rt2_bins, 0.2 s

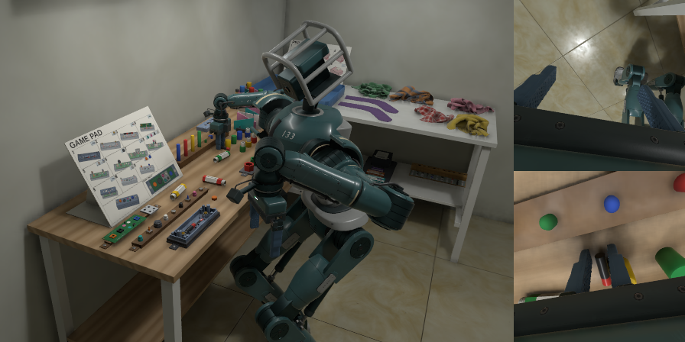R 130 -590 13, 0 1 -100, -74 -67 -1, 23. L 352 432 236, 0 0 -100, 0 -100 0, 110. Base. Camera 718 1233 838, -35 -83 -44, -93 37 5

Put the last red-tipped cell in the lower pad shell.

0 128 128 127 128 128 128 237 128 128 128 128 128 128 0 128 128 128
